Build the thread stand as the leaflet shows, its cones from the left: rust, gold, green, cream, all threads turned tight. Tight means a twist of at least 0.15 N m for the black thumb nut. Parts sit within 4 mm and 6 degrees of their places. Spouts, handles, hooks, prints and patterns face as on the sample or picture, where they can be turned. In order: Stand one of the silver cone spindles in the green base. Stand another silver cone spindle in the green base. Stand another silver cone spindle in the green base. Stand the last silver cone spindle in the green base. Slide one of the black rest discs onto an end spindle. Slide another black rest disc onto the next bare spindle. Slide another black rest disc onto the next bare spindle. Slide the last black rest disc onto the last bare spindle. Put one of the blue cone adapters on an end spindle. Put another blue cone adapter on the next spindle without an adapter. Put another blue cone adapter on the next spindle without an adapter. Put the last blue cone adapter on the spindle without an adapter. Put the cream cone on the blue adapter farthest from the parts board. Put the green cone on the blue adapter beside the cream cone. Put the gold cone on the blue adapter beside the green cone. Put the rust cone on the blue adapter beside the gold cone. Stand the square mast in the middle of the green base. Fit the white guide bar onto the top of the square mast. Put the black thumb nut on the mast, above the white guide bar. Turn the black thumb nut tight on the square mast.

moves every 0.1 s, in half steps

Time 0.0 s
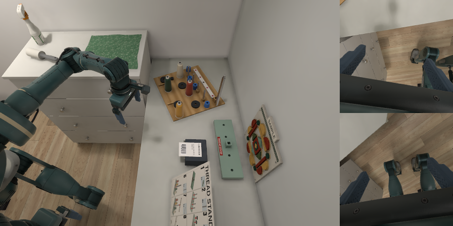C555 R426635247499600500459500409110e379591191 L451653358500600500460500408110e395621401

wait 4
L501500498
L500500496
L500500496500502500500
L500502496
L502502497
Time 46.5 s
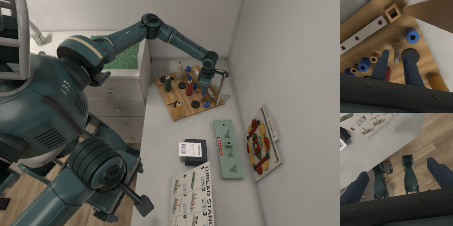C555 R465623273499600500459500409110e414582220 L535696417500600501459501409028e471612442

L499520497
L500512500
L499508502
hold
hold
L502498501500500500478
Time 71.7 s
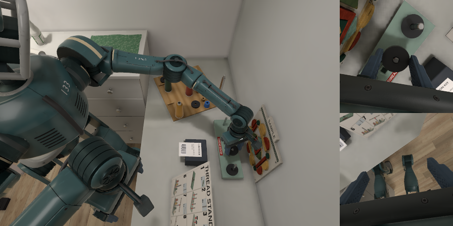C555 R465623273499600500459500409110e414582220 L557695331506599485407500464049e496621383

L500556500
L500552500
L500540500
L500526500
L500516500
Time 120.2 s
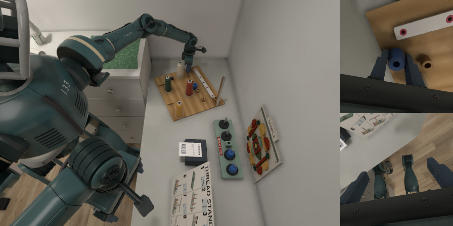C555 R465623273499600500459500409110e414581220 L518710480499600502484501401030e463614448

L499436486500504500500
L499422471499508502500
L500416451499512502500
L500418434500512500500
L504426420500514500500
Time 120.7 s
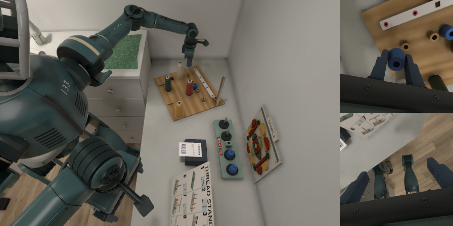C555 R465623273499600500459500409110e414581220 L518690470499600501477501403030e449609456

L507436411500516500500
L510446406499516502500
L512454402499516502500
L517460398499518502500
L521464396500520500500
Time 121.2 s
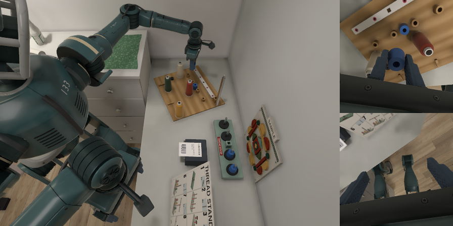C555 R465623273499600500459500409110e414581220 L521676445499600501463501407030e449608456

L521468396500520500500
L524474395499520502500
L528478395497520501500
L531482395498520499500
L531486395500520500500
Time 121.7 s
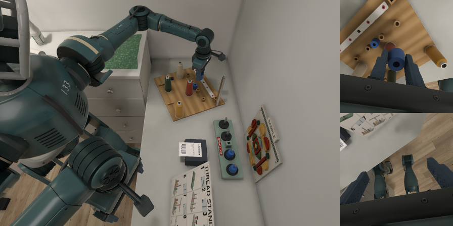C555 R465623273499600500459500409110e414581220 L528670417500600501447500415030e461607450

Re500500500 L533490396500520500500e567490452
L539494397500520500500
L541496398498518499500
L542504399500518500500
L544508400500518500500
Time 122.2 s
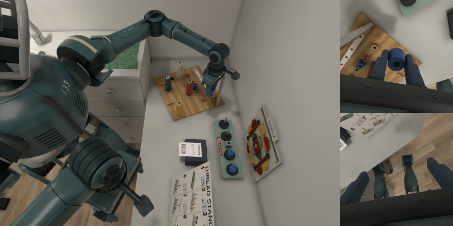C555 R465623273499600500459500409110e414581220 L538669390499600501433500426030e479606434

L548514401498518499500
L549520403498516499500
L550532409500514500500e551506405
L552540414501514498500e543516398
L547548426499512497500e530522408
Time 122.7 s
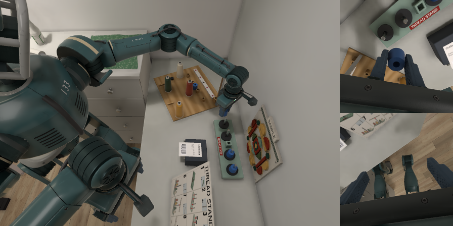C555 R465623273499600500459500409110e414581220 L551675365499600501423500437030e493608410

L536556440499508497500e521530419
L525550459499506497500
L514540476500504500500
L508520491
hold
